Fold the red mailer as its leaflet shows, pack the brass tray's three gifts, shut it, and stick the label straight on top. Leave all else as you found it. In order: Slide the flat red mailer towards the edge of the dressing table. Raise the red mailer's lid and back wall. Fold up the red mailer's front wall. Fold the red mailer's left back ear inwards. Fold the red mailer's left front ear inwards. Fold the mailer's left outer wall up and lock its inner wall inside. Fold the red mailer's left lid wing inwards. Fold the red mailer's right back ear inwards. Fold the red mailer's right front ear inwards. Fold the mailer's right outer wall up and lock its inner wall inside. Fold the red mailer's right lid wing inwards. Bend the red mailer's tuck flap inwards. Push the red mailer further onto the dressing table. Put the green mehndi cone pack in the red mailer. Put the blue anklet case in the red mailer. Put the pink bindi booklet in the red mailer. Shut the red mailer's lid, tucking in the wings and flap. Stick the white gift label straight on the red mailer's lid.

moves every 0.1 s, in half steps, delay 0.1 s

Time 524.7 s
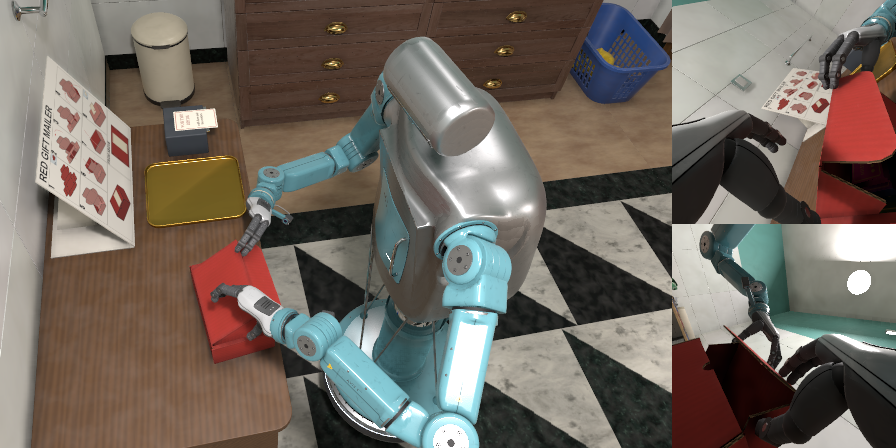C552 R468781449454534418525417451058t515511624i520584625m504583625e537792543 L469773403451586513567547442088t515505625i521401626m504401625e565753336

L472500505490492463500
L473502509489492464500
Ri500497500 L473508512489492464500
L474512513489494464500
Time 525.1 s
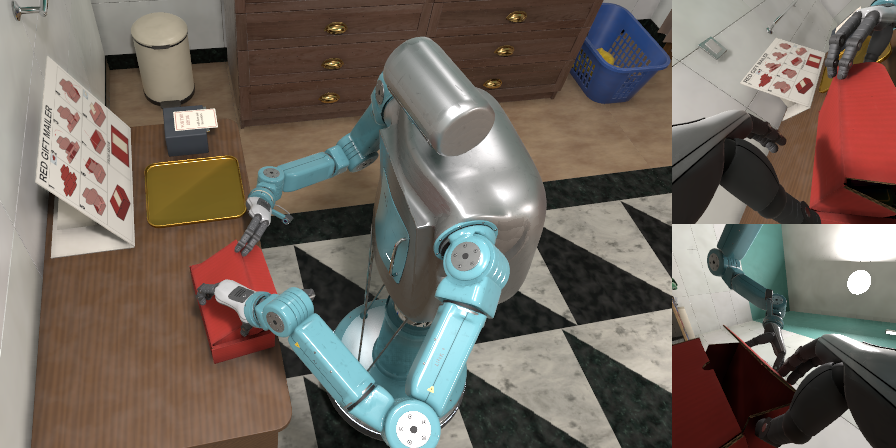C552 R468781449454534418525417451058t515510624i521584625m504583625e537792543 L464774404476597504580522444088t515505625i521401626m504401625e549752341

L474512513489494464500
L473512515489492464500
L473514515489492464500
Ri500497501 L473516515489492464500
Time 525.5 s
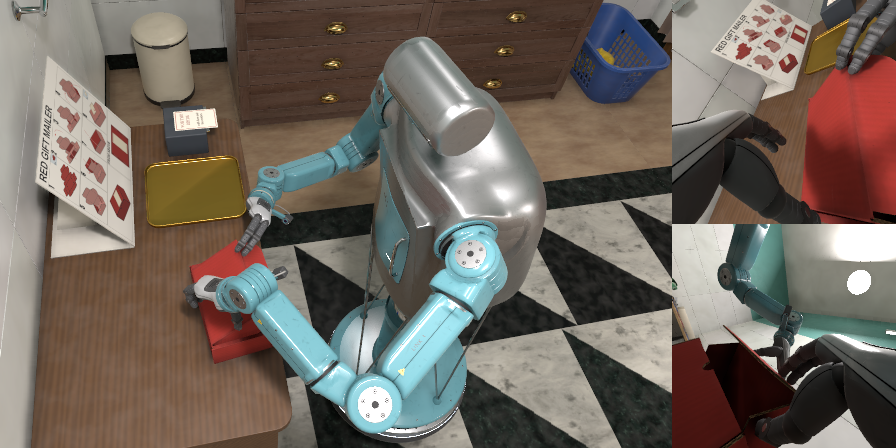C552 R468781449454534418525417451058t515510624i521583625m504583625e537792543 L460777407504600496585495447088t515505625i521401626m504401625e533749350

L474516513489492464500
L474514513489492464500
Rt500500501 L473514515489494464500
L475520515490494466500
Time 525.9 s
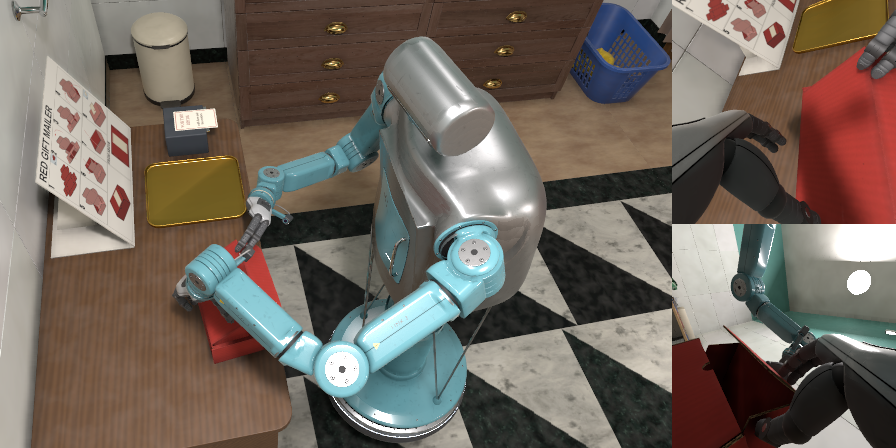C552 R468781449454534418525417451058t515510624i521583626m504583625e537792543 L455780409531594489582467453088t515505625i521401626m504401625e520744363

Ri500498499 L485534514491494470500
R499500501i500500499 L497548511492494480500
R491490519t501505500i500498500m500498500 L507542507496496490500
R489476538t501506499i500497500e492486532 L513528505
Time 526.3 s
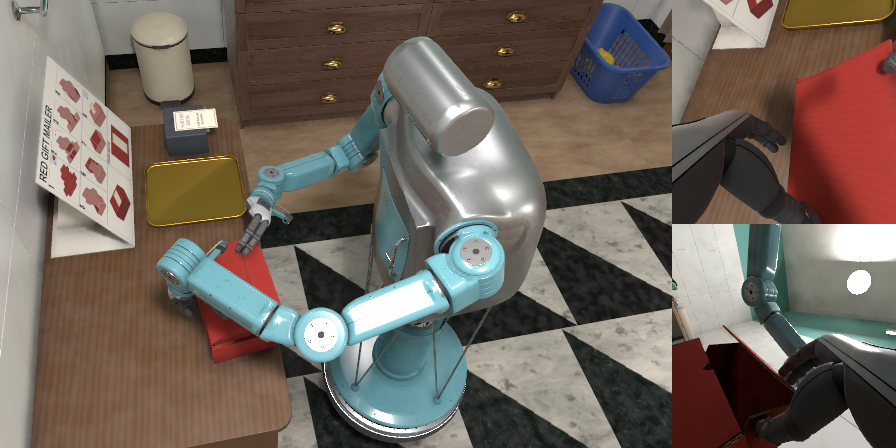C552 R468781449454534418525417451059t515510625i521584625m504583625e537792544 L454787412550586485576449459088t515505625i521401626m504401625e511741377

R510462540499498496500m500498500e500482550 L508512503
R537452531499498493500t500497500i500501500m500501500 L504506502
R555452512499498493500
R557458494499498496500
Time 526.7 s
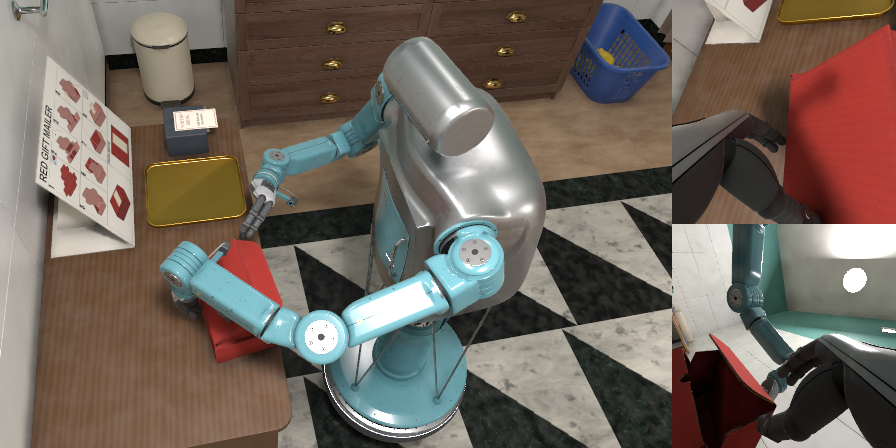C552 R472772457456536418522416451054t515513625i521582626m504582625e537789553 L455789413550585485575449459090t514506624i521401626m504401625e512743377

R548472469 Lt501498500
R539486451
R529496435e471502483 Lt502497501
R521500431e463502477
